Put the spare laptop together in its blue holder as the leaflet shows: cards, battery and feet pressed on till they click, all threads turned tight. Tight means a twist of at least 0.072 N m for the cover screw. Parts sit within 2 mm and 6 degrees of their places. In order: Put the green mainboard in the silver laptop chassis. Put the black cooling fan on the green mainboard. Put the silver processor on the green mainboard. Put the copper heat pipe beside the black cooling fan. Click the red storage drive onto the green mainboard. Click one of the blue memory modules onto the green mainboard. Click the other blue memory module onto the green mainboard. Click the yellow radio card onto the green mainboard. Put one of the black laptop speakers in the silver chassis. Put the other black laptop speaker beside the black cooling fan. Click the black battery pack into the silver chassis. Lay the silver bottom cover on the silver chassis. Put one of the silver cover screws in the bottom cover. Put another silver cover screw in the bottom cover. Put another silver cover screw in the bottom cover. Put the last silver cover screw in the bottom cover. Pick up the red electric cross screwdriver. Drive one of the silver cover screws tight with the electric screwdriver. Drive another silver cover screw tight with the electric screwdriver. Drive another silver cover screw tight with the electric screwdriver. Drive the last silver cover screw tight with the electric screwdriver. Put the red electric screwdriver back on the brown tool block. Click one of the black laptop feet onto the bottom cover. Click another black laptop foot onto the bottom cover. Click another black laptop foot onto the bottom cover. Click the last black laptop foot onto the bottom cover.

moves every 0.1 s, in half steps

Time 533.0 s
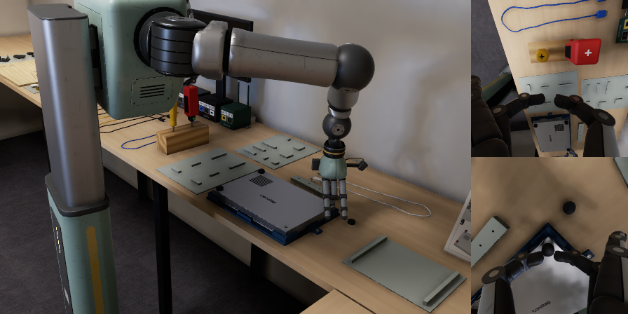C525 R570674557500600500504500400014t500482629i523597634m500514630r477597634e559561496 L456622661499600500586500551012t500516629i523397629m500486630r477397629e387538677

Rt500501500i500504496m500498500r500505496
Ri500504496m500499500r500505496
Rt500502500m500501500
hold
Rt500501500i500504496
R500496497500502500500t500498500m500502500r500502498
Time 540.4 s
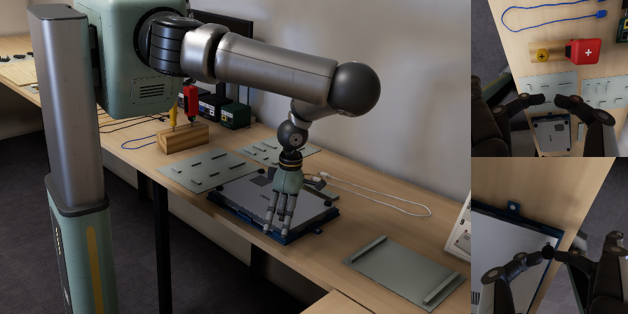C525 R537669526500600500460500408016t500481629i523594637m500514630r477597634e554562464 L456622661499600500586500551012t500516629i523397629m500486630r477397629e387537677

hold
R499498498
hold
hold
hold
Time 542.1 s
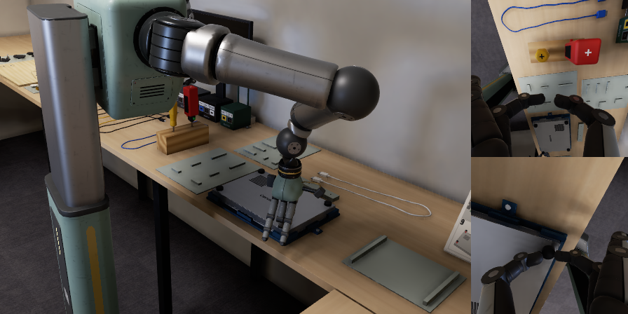C525 R537674527500600500460500408016t500481629i523598633m500514631r477599633e554565465 L456622661499600500586501551012t500516629i523397629m500486630r477397629e387537677

R497502500m500498499
R497504500
R497504500
hold
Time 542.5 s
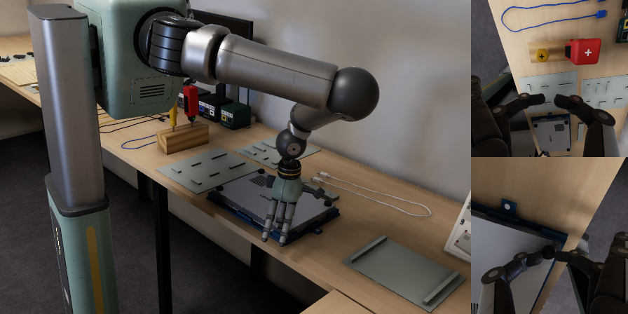C525 R537675527500600500460500408016t500481629i523600632m500514631r477599632e554565466 L456622661499600500586501551012t500516629i523397629m500486630r477397629e387537677

hold
hold
hold
hold
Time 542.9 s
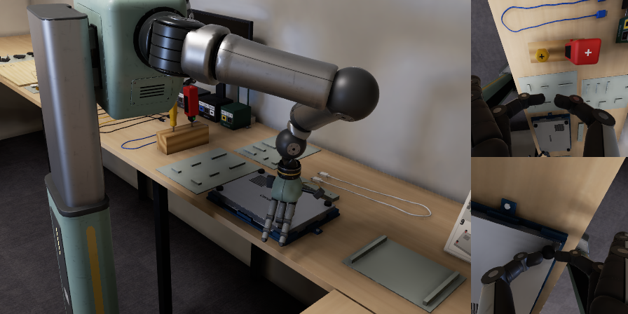C525 R537675527500600500460500408016t500481629i523600632m500514631r477599632e554565466 L456622661499600500586501551012t500516629i523397629m500486630r477397629e387537677

hold
hold
hold
R499502498
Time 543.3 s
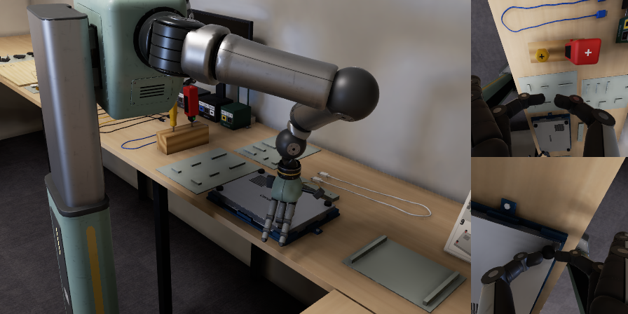C525 R537675527500600500460500408016t500481629i523600632m500514631r477599632e554565466 L456622661499600500586501551012t500516629i523397629m500486630r477397629e387537677

R498506497
R498508497
R500506497
R500504497t500501500
hold
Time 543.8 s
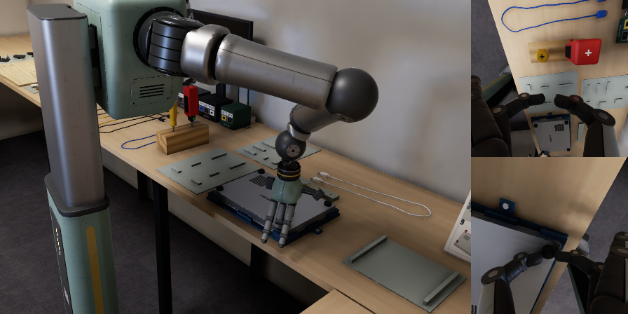C525 R536676527500600500460500408016t500481629i523600632m500515630r477599632e554566466 L456622661500600500586500551012t500516629i523397629m500486630r477397629e387537677

hold
hold
hold
R500498497m500499500
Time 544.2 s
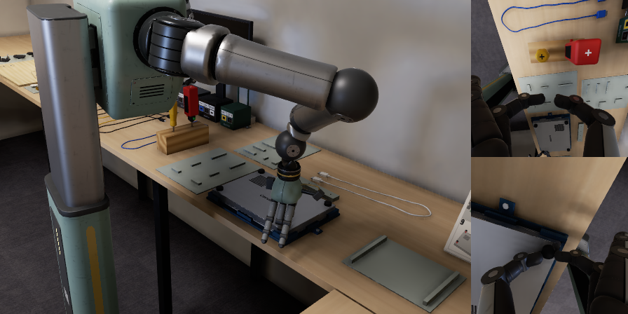C525 R536676527500600500460500408016t500481629i523600632m500515630r477599632e554566466 L456622661499600500586500551012t500516629i523397629m500486630r477397629e387537677

R500494497t500500501m500499500
R502492496t500499500m500501500
R503490498
Rt500497499i500501499m500504500r500501499
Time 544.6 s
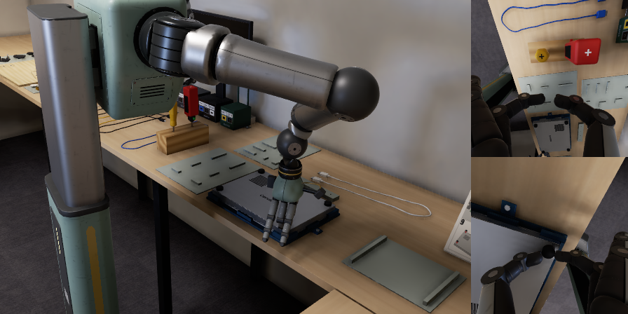C525 R537674527500600500460500408017t500480629i523600632m500515630r477599632e554565465 L456622661499600500586501551012t500516629i523397629m500486630r477397629e387537677

Rt500497500i500502498m500505500r500502498
Rt500498500r500503497
Ri500503497
Ri500504496
hold
Rt500503500i500503497m500498500r500504496
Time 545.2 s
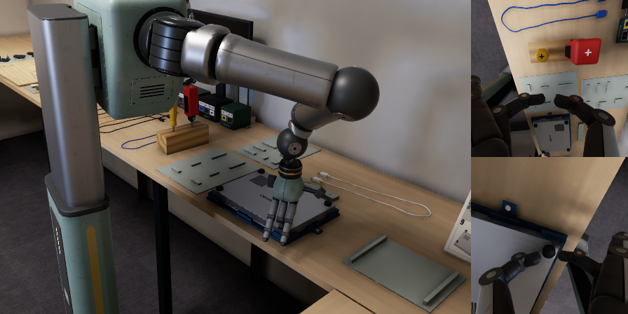C525 R537674527500600500460500408024t500478629i523599632m500520630r477599633e554565465 L456622661499600500586501551012t500516629i523397629m500486630r477397629e387537677

R497498500t500506500m500495500
R494496499
Rm500495500
Rt500503500m500495500
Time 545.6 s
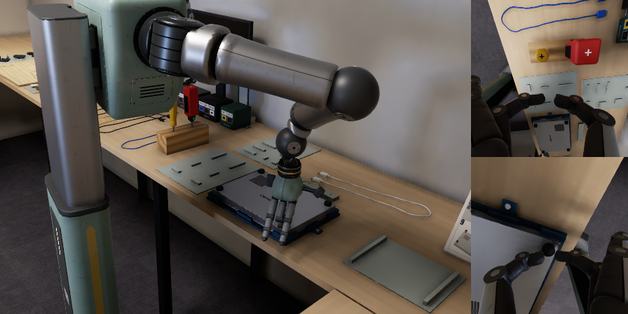C525 R537674527500600500460500408014t500483629i523599633m500515630r477598633e554565465 L456622661499600500586501551012t500516629i523397629m500486630r477397629e387537677

Rt500503500m500495500
R499500498t500503500m500495500
R499502498t500504500m500495500
R499504498t500504500m500495500
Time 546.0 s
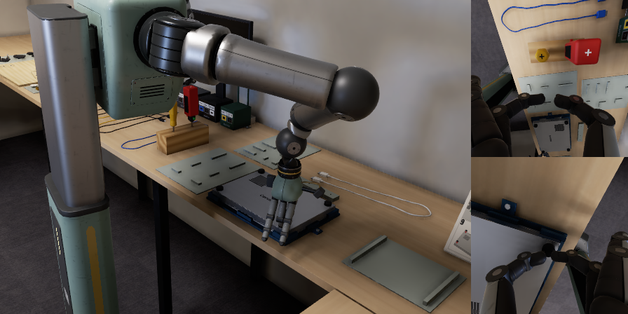C525 R537674527500600500460500408005t500486629i523599633m500509631r477598633e554565465 L456622661499600500586501551012t500516629i523397629m500486630r477397629e387537677

R499504498t500504500m500495500
R499504498t500504500m500496500
R499508498t500504500
R498510497t500504500
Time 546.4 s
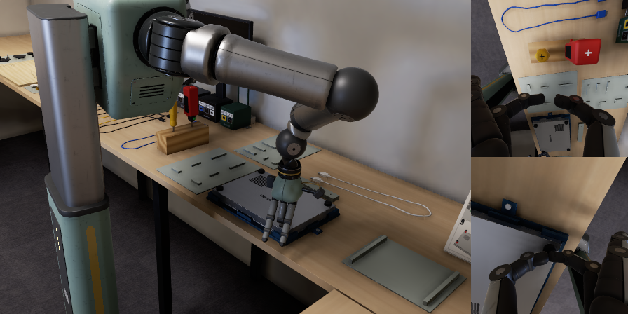C525 R537675527500600501460501408000t500491628i523599633m500505630r477598633e554565465 L456622661500600500586500551012t500516629i523397629m500486630r477397629e387537677

R498514497
R498518494t500501501m500501501
R498524494t500498501i500503497m500499501r500503497
R497528492t500498501i500502498r500503498
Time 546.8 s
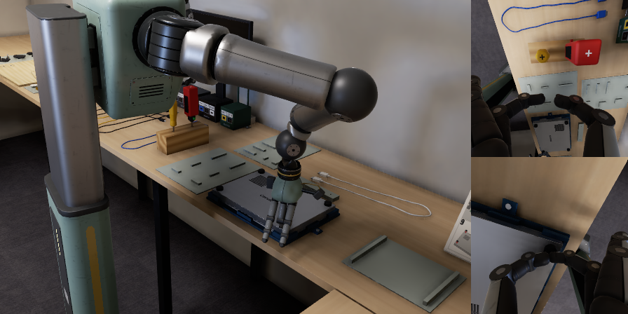C525 R537676527501600501460501408000t500491626i523598633m500506628r477598633e554566466 L456622661500600500586500551012t500516629i523397629m500486630r477397629e388537677

R497530492
R498532494r500502498
hold
Ri500503497r500499501
hold
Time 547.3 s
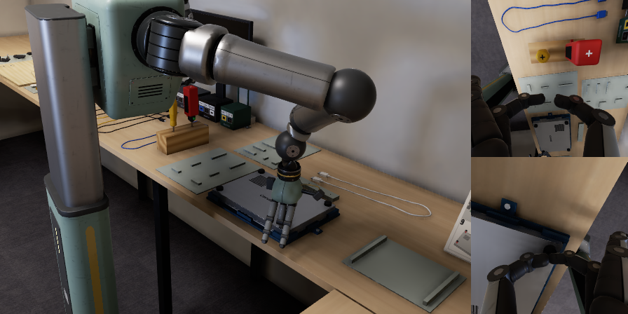C525 R537676527501600501460501408000t500491624i523597634m500506626r477600631e554566466 L456623661500600500586500551012t500516629i523397629m500486630r477397629e388537677

hold
R497520492i500504497r500500499
R497510492
R498502494
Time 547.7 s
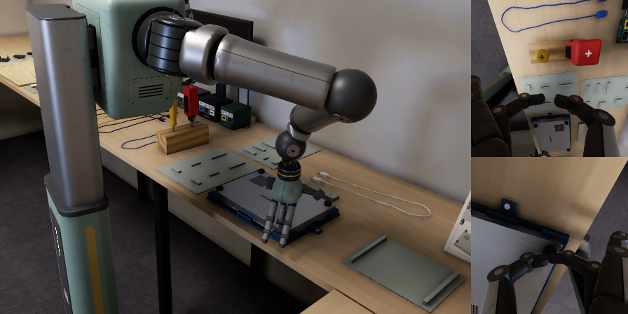C525 R537676527500600501460501408000t500490625i523598634m500505627r477598633e554566465 L456623661499600500586501551012t500516629i523397629m500486630r477397629e388537677

R498496494
R498494494
R498492497r500504497
hold
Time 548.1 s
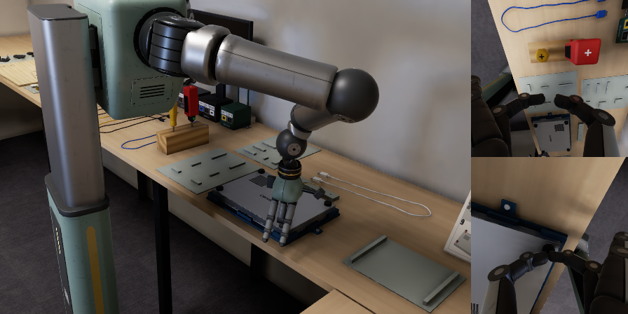C525 R537675527500600500460500408000t500489629i523600632m500505631r477596635e554565465 L456622661499600500586501551012t500516629i523397629m500486630r477397629e387537677

Rt500501500
hold
hold
hold
R500498497
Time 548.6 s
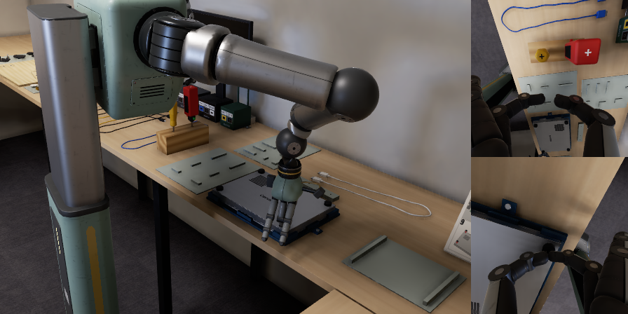C525 R537674527500600500460500408000t500490629i523600632m500505631r477600632e554565465 L456622661499600500586500551012t500516629i523397629m500486630r477397629e387537677

Rt500499500m500501500r500501499
R499498496t500493500i500502498m500508500r500502498
Rt500488501i500503497m500515500r500503497
R499500498t500488501m500515500
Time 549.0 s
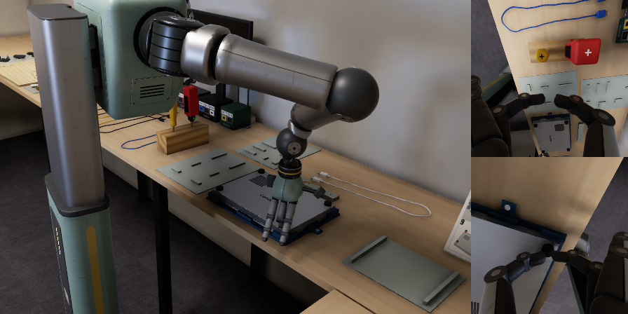C525 R537674526500600500460500408008t500485629i523600632m500511631r477599632e554565464 L456622661499600500586500551012t500516629i523397629m500486630r477397629e387537677

R500502500t500492500i500504496
R499504498r500504496 L499498498
R499506498i500503498
R499508498
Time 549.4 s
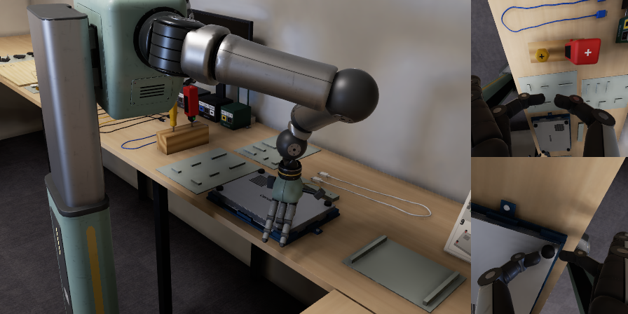C525 R537675527500600500460500408026t500477629i523601631m500521631r477600632e554566465 L456622661499600500586501551012t500516629i523397629m500486630r477397629e387537677

R499508498i500503497
R499506498
Ri500501499
R499500498
R499500498
hold
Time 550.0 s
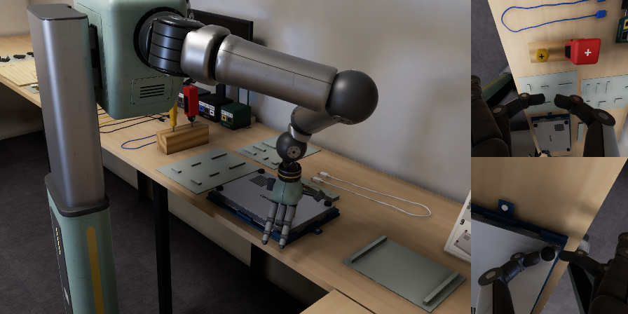C525 R537677526500600500460500408027t500477629i523603629m500522631r477600632e554566465 L456622661499600500586500551012t500516629i523397629m500486630r477397629e387537677

hold
Rt500502500m500498500r500503497
Rt500505500m500495500
Rm500495500
Rt500504500m500495500
Rt500499499i500499501m500499499r500503497
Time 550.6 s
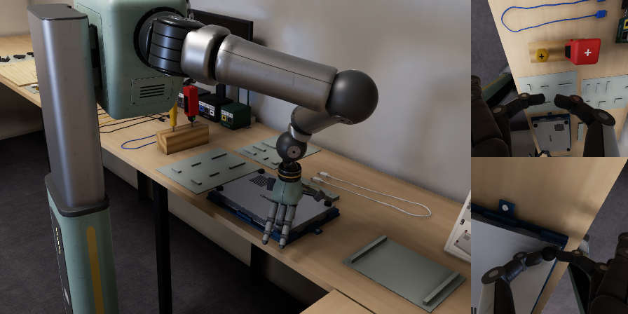C525 R537677527500600500460500408018t500480629i523603629m500517631r477599632e554566465 L456622661499600500586501551012t500516629i523397629m500486630r477397629e387537677

Rt500499499i500496503m500500499r500502499
Ri500495504r500501499
Rt500502500i500495504m500498500
Rt500502500i500497503m500498500r500499501
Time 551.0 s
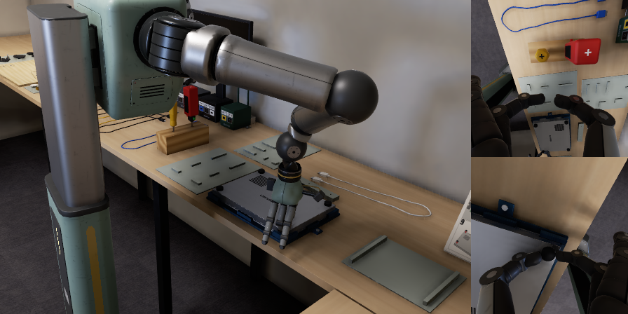C525 R537677527500600500460500408019t500479629i523598633m500516630r477600632e554566465 L456622661499600500586501551012t500516629i523397629m500486630r477397629e387537677

R499498498i500497503r500497503
R499496498
R499494498i500499501r500499501
R499494498i500501499m500499500
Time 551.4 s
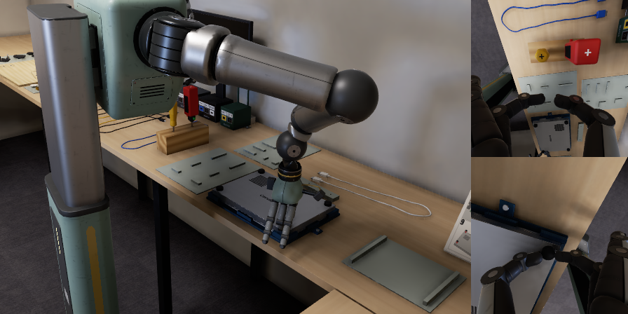C525 R537676527500600500460500408017t500480629i523596635m500515630r477597634e554566465 L456622661499600500586501551012t500516629i523397629m500486630r477397629e387537677

R499492498t500502500i500502498r500501499
R499490498m500499500
R499490498t500502499
R499490498m500499499
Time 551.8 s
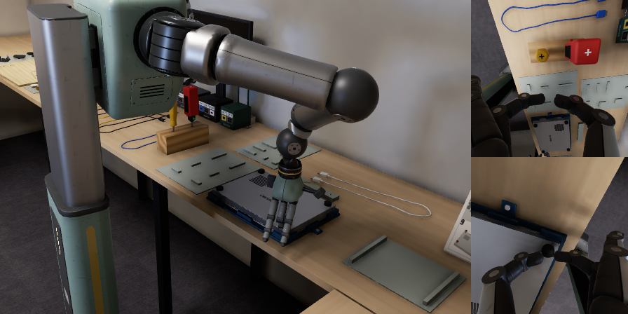C525 R537674526500600500460500408015t500482629i523594636m500514630r477596635e554565465 L456622661499600500586500551012t500516629i523397629m500486630r477397629e387537677

Rt500501500i500508493m500500501r500507494
Rm500499500r500507494
Rt500501500i500506495r500504496
Rt500501500i500506495m500500501r500503497
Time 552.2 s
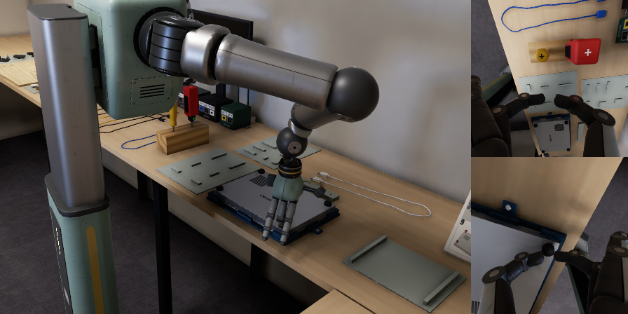C525 R537674526500600500460500408013t500483629i523598634m500514630r477601631e554565464 L456622661499600500586501551012t500516629i523397629m500486630r477397629e387537677

Rt500502500
hold
hold
Rm500500499
R499488498t500497500m500503499
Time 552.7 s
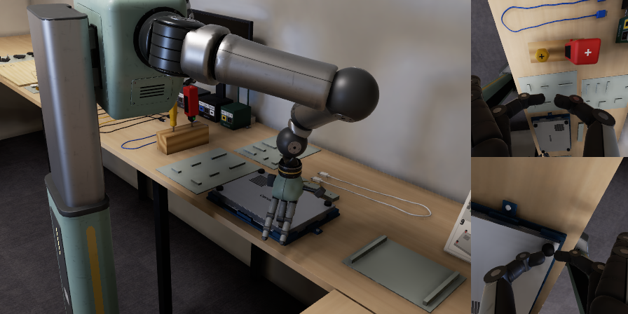C525 R537674526500600500460500408012t500484629i523602630m500514631r477602629e554565464 L456622661499600500586501551012t500516629i523397629m500486630r477397629e387537677

R499464498t500493500m500507499
R499440498t500490500m500510500
R499424498t500488502m500511501
R499416498t500487501m500512500
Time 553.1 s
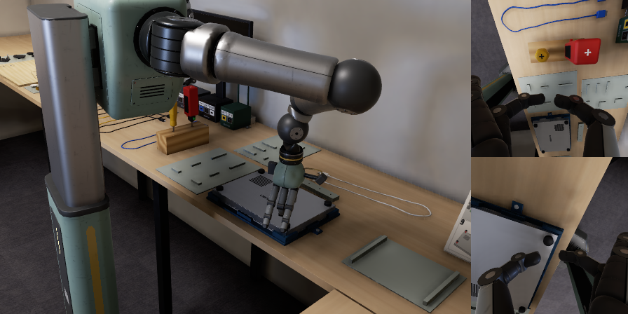C525 R537662526500600500460501408029t500476629i523602629m500523631r477602629e554559462 L456622661499600500586501551012t500516629i523397629m500486630r477397629e387537677

R500414500t500487504m500512504e502444493
R499430498t500488507m500512508e503442500 Le503496500
R499464498t500492506e501470502
Re501492502
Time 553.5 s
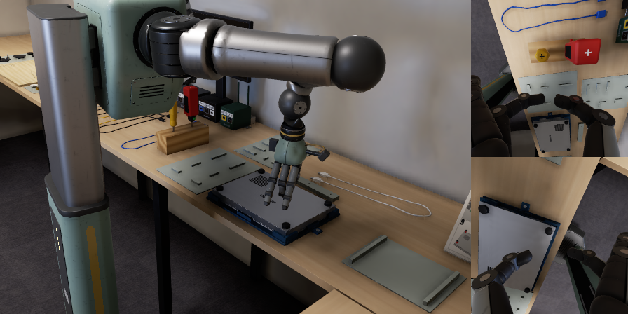C525 R537648526500600500460500408056t500463635i523602629m500537637r477602629e553550461 L456622661499600500586500551012t500516629i523397629m500486630r477397629e388537677

hold
hold
hold
hold
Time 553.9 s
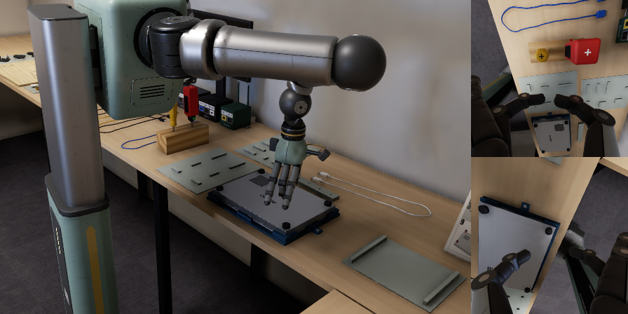C525 R537648526500600500460500408059t500461637i523602629m500538639r477602629e554550461 L456622661499600500586501551012t500516629i523397629m500486630r477397629e387537677

Rt500499500
hold
hold
hold
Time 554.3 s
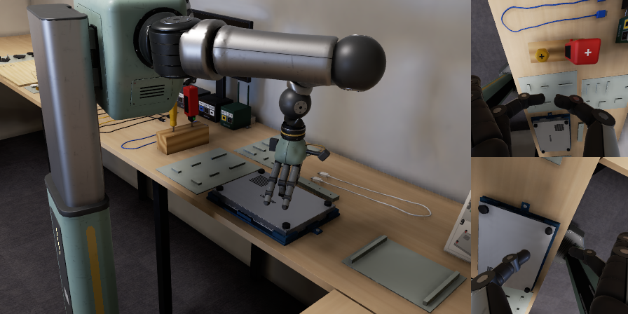C525 R537648526500600500460500408060t500460637i523602629m500538639r477602629e554550461 L456622661499600500586500551012t500516629i523397629m500486630r477397629e387537677

hold
hold
hold
hold
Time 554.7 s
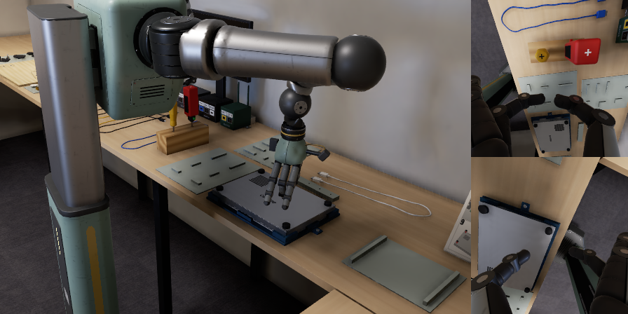C525 R537648526500600500460500408060t500460637i523602629m500538639r477602629e554550461 L456622661499600500586501551012t500516629i523397629m500486630r477397629e387537677

done
